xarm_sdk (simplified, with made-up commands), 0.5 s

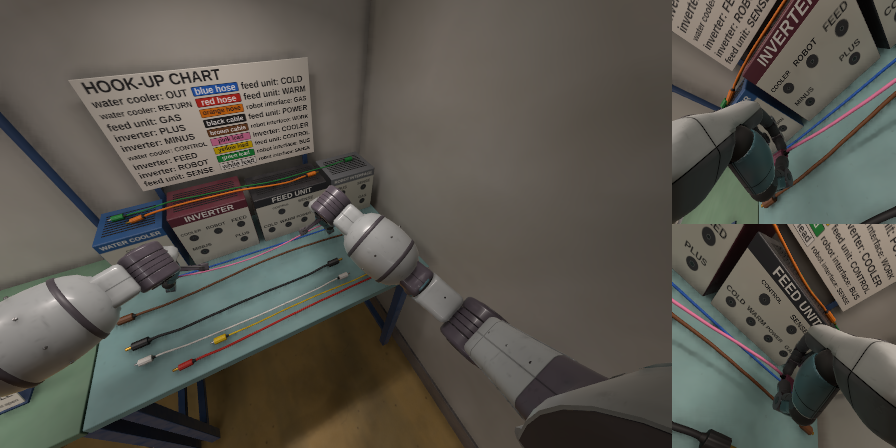R 756 -117 120, 16 -26 -95, 96 25 9, 2, tips 27 42 133, 27 73 135, 9 56 78. L 628 380 112, 1 31 -95, -96 -27 -9, 0, tips 24 -43 133, 29 -73 136, 9 -55 79. Base. Camera 129 -17 737, 70 -15 -69, -21 -98 0
right.set_servo_cartesian([755.8, -117.1, 119.8, 174.6, 16.9, 103.0])
right.set_gripper_position(14)
right.move_thumb(26.6, 42.0, 133.0)
right.move_index(26.8, 72.5, 134.8)
right.move_middle(8.7, 56.2, 78.2)
left.set_servo_cartesian([627.8, 379.7, 111.6, -174.5, 17.0, -72.8])
left.set_gripper_position(3)
left.move_thumb(23.6, -43.1, 132.6)
left.move_index(29.0, -72.9, 136.0)
left.move_middle(8.8, -54.8, 78.9)
base.move(0.0, 0.0, 0.0)

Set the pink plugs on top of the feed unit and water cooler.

right.set_servo_cartesian([789.5, -67.1, 231.9, 174.9, 16.9, 103.1])
right.set_gripper_position(0)
right.move_thumb(29.1, 59.0, 124.5)
right.move_index(30.6, 54.9, 124.7)
right.move_middle(8.8, 56.2, 78.1)
left.set_servo_cartesian([659.5, 430.8, 224.2, -174.9, 17.2, -73.3])
left.set_gripper_position(0)
left.move_thumb(27.0, -62.7, 121.8)
left.move_index(30.6, -52.5, 123.5)
left.move_middle(8.8, -54.8, 78.8)
base.move(-0.1, 0.1, 0.0)
